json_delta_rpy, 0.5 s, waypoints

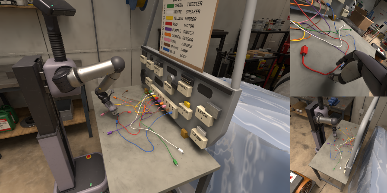R 334 -87 38, 28 10 -95, 30 -95 -1, 17, tips 13 19 105, 12 60 105, 6 36 62, -9 33 56. Base. Camera 177 -981 673, 34 81 -48, 93 -37 3

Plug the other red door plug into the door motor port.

{"arm": {"position": {"x": 20.3, "y": 0.0, "z": 59.8}, "grip": 0.22, "thumb": {"thumb_x": 0.0, "thumb_y": -0.2, "thumb_z": 0.0}, "index": {"index_x": -0.1, "index_y": 0.3, "index_z": 0.4}, "ring": {"ring_x": 0.0, "ring_y": -0.1, "ring_z": -0.4}}}
